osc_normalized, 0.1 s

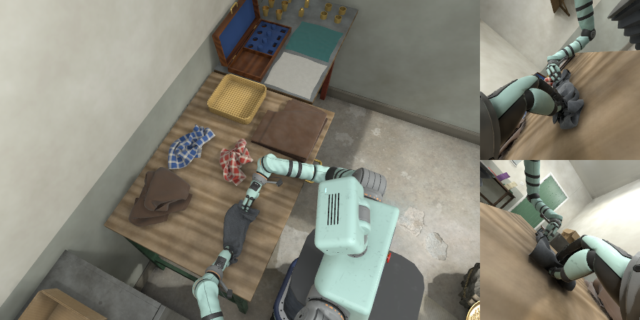R 461 -96 819, 8 63 -77, 9 77 63, 8, tips 13 28 105, 18 50 107, 3 49 107. L 438 102 816, 4 -47 -88, -7 88 -47, 0, tips 11 -43 102, 18 -39 104, 2 -40 104. Base. Camera 185 371 2148, 26 -43 -86, -89 -45 -5

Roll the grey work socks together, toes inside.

[0.001, 0.008, 0.002, 0.010, 0.006, 0.000, 1.00, 0.006, 0.077, -0.032, -0.005, -0.048, -0.018, 0.005, -0.024, -0.011, 0.000, 0.000, 0.000, 0.000, 0.000, 0.000, 1.00, 0.000, 0.000, 0.000, 0.000, 0.000, 0.000, 0.000, 0.000, 0.000, 0.000, 0.000, 0.000]
